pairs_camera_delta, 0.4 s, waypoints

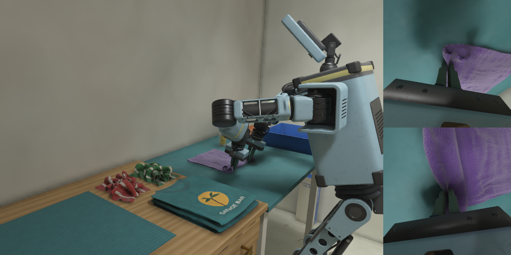R 317 173 1667, -33 92 23, -75 -40 53, 9. L 218 202 1536, -9 85 52, -76 -39 52, 5. Base. Camera 1381, 2 -97 -24

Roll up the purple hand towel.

R: position x=+19 y=-9 z=-18 rotation rx=-6.1 ry=+1.7 rz=-7.1 grip=-3 | L: position x=+18 y=-9 z=-17 rotation rx=-5.8 ry=+1.7 rz=-7.5 grip=-2
